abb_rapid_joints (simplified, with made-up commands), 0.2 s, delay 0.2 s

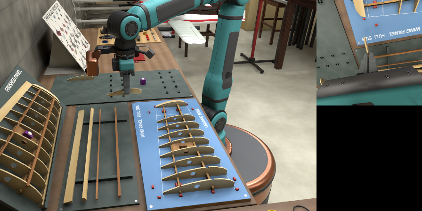R joints -28 -13 114 0 78 28, 468 218 80, 1 0 -100, 0 100 0, 2. Camera 536 1161 538, -16 -86 -49, -98 19 0
MoveAbsJ [-28.3,-12.8,114.2,-0.3,78.3,28.1], v10, fine, tool0;
g_MoveTo 2.5;

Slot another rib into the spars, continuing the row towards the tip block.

MoveAbsJ [-40.1,-18.4,118.6,-0.2,79.9,41.5], v300, fine, tool0;
g_MoveTo 0.5;
